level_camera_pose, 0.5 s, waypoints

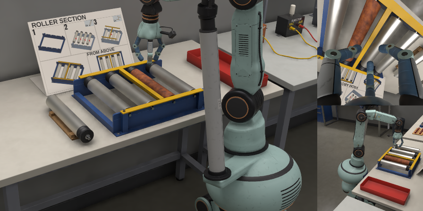R -6 752 1725, 0 100 0, -83 0 -56, 44, tips 0 -30 147, 26 15 147, -26 15 147. Base. Camera 953, 2 48 88, 100 -4 0
R499688681500600500417500444044t500500500i500500500m500500500 B500500500

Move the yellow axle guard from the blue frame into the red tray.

R490706687500600500417500444031t500502500i498498500m502498500
